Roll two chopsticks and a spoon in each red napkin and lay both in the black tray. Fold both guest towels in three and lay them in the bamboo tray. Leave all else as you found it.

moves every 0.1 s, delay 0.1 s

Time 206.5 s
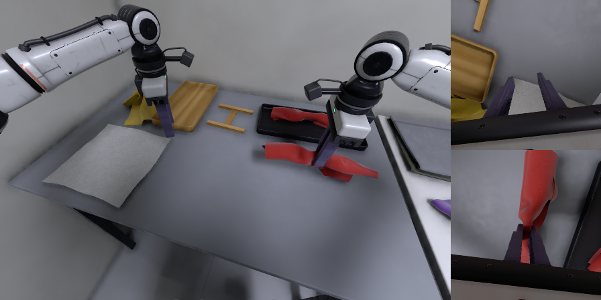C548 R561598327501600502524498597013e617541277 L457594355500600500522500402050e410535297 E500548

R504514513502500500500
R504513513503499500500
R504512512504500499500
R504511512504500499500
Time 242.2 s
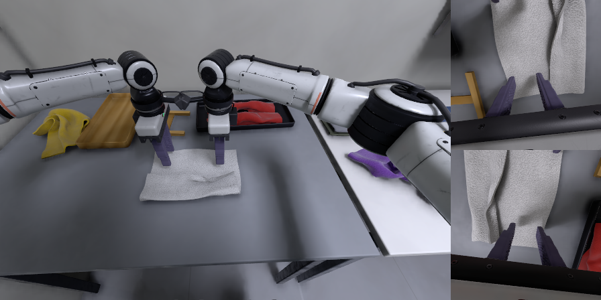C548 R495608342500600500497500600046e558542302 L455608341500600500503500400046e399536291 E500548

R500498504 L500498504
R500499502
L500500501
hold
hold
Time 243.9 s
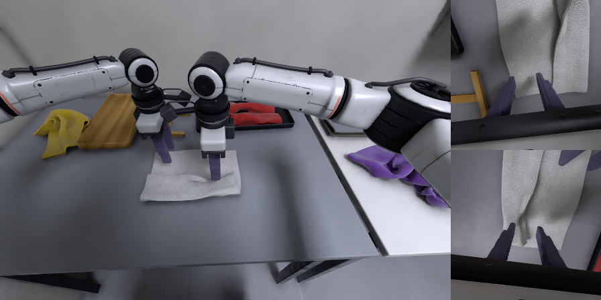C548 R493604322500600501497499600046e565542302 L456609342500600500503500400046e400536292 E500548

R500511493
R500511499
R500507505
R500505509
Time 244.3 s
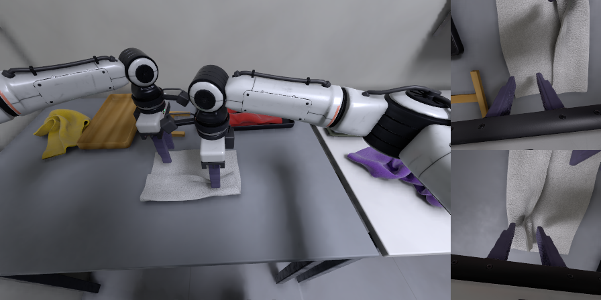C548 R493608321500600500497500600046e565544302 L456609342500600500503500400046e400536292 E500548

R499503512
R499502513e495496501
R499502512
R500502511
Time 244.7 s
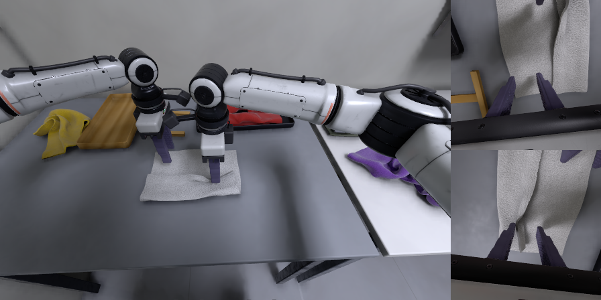C548 R492609327500600500497500600046e563543302 L456608342500600500503500400046e400536292 E500548

R500503511
R500505511
R500506509
R499505508
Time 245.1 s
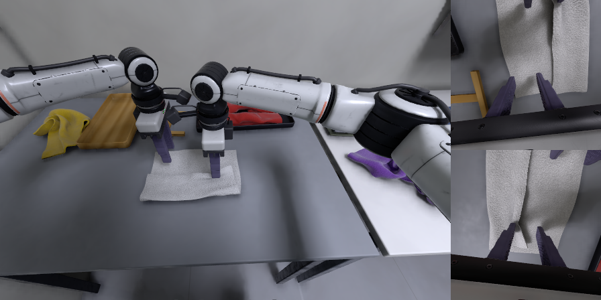C548 R492611331500600500497500600046e562544302 L456608342500600500503500400046e400536292 E500548

R499505508
R500505507
R500504504
R500502503
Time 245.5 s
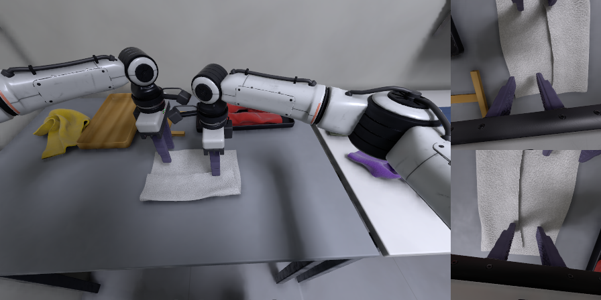C548 R492613334500600500496500600046e560545302 L456608342500600500503500400046e400536292 E500548

R500499502
R500496501
R500493502
R501491505
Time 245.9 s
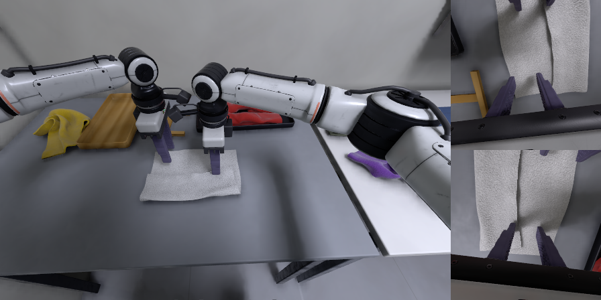C548 R492612335500600500497500600046e560545302 L456608342500600500503500400046e400536292 E500548

R503491509
R505493513
R505495515
R504497515
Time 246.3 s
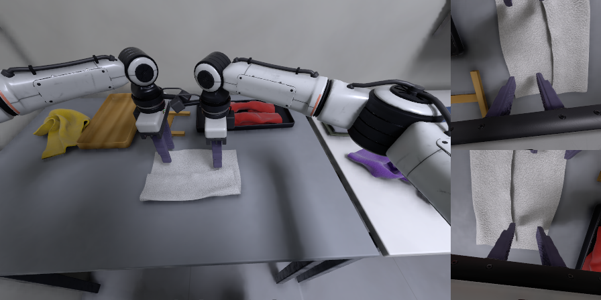C548 R494609340500600500497500600046e559542302 L456608342500600500503500400046e400536292 E500548

R503498511
R502499507
hold
R501500501
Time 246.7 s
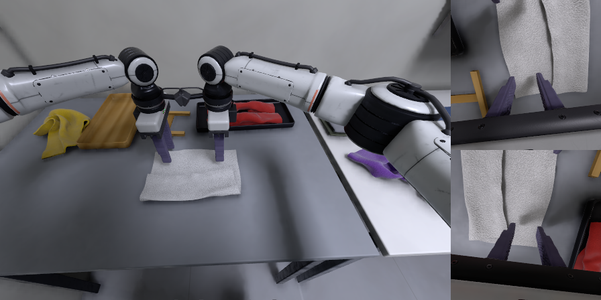C548 R495608343500600500497500600046e558542302 L456608342500600500503500400046e400536292 E500548

hold
R500500500
hold
R500501501 L500502501
R501503501 L499503501
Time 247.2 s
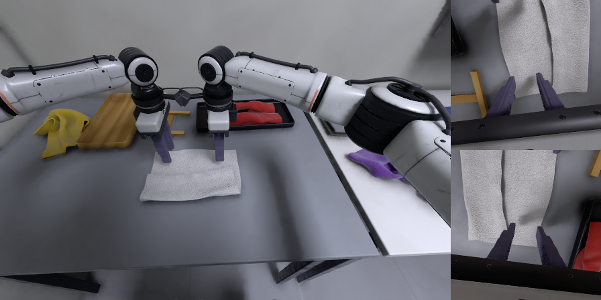C548 R495608343500600500497500600046e558542302 L456608342500600500503500400046e400536292 E500548

R501507502 L498506502
R501510504 L498509504
R500511504 L498511504
R500511503 L498511503
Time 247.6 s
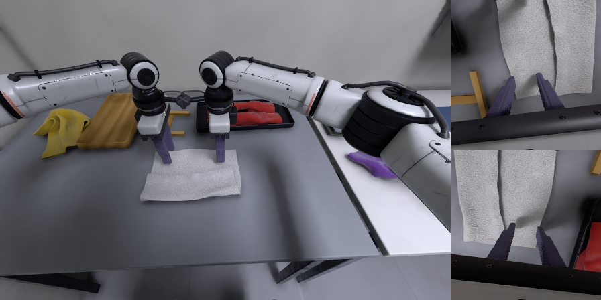C548 R495612345500600500497500600046e557544302 L455612344500600500503500400046e400538292 E500548

R500509501 L499510502
R500507501 L500508501
R500505501 L500505501
R500503500 L500503501
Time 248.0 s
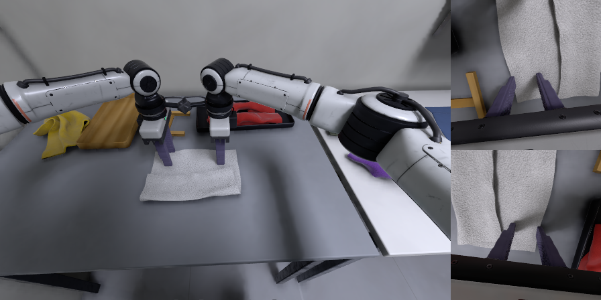C548 R495615345500600500497500600046e556545302 L454615344500600500503500400046e401539292 E500548

hold
R500502500
hold
hold
R500502500500500500497 L500503500500500500497
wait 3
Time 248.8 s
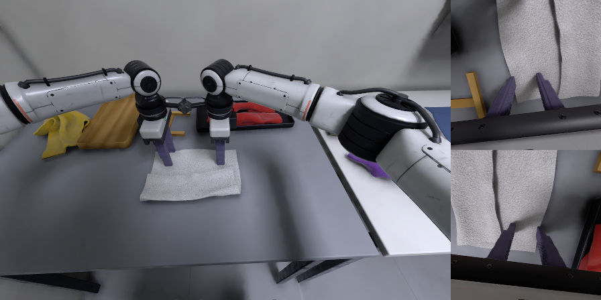C548 R495615345500600500497500600043e556546302 L454615344500600500503500400043e401540292 E500548

R500502500500500500497 L500503500500500500497
hold
R500502501500500500497 L500503500500500500497
hold
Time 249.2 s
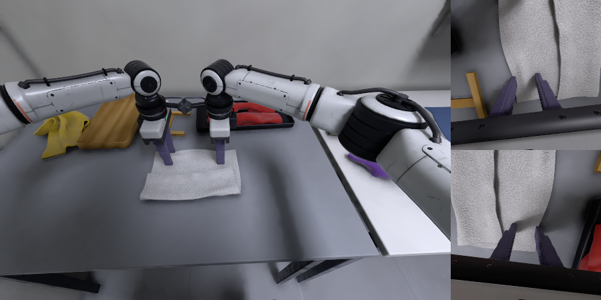C548 R495615345500600500497500600037e557546302 L454615345500600500503500400037e401540292 E500548

hold
hold
R500502500500500500497 L500503500500500500497
hold
R500502500500500500497 L499503500500500500497
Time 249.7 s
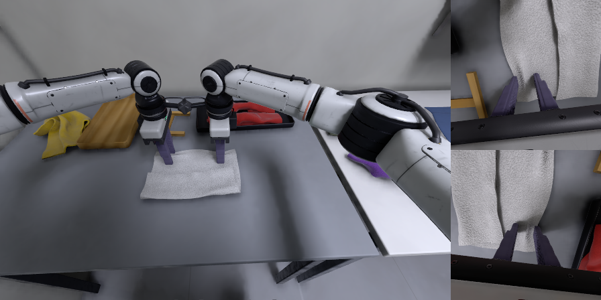C548 R495615345500600500497500600034e556546302 L455615345500600501503501400034e401540292 E500548

hold
R500502501500500500497 L500503500499500500497
hold
L500503499500500500497
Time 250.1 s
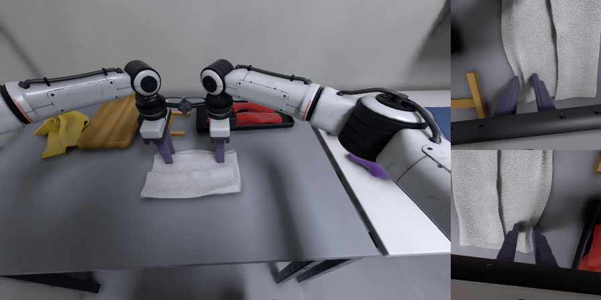C548 R495615346500600500496500600028e556546302 L455615345500600500503500400029e401540292 E500548

hold
R501502500500500500497 L499503500500500500497
hold
R500502500500500500497 L499503500500499500497
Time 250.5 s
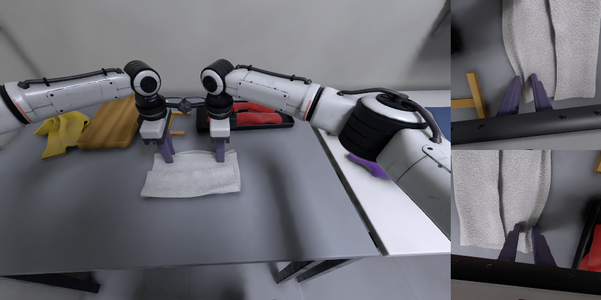C548 R495615345499600500496500600025e557546302 L455615345500600500503500400023e401540292 E500548

hold
R500502501500500499497 L500503499499500500497
hold
R500502500500500500497
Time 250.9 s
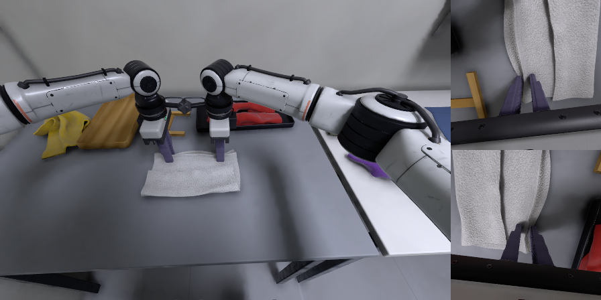C548 R495615346500600500496500600020e556546302 L455615344500600500504500400017e401540292 E500548

hold
R501502500500500500497 L499503500500500501497
hold
R500502501499500500497 L500503500500500500497
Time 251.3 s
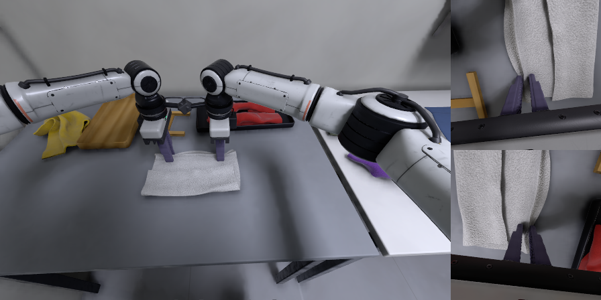C548 R495615345500600500496500600014e556546302 L455615345500600500504500400015e401540292 E500548

hold
R500502500500500500497 L499503499500500500497
hold
R501502500500500500497 L500503500499500500497
